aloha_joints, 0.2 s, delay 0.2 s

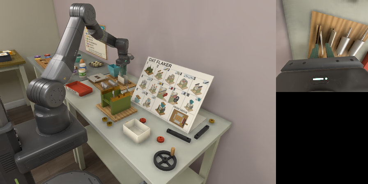R joints -26 52 64 0 64 102, 639 210 938, 1 0 -100, -97 -25 -1, 24. Torso joints 477. Base. Camera -84 -776 1431, 59 66 -47, 76 -66 2
[-0.454, 0.902, 1.117, -0.003, 1.115, 1.772, 0.22, 0.477, 0.000, 0.000, 0.000]

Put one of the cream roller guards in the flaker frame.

[-0.453, 0.927, 1.125, -0.003, 1.086, 1.777, 0.22, 0.477, 0.000, 0.000, 0.000]
